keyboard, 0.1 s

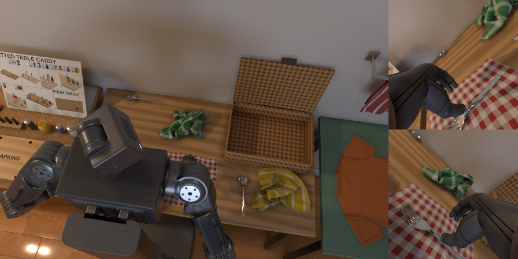R -28 1349 499, 2 100 10, 15 -10 98, 33, tips 13 16 105, 18 62 106, 4 62 105, -11 63 102, -23 65 92. L -343 1350 551, 2 100 10, -15 10 -98, 33, tips 12 -16 105, 18 -62 106, 3 -62 105, -10 -63 102, -23 -64 92. Base. Camera 1420, 1 89 45, 100 -1 0

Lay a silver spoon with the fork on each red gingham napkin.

R> r2 x1 L> d1 r3 k1 x1
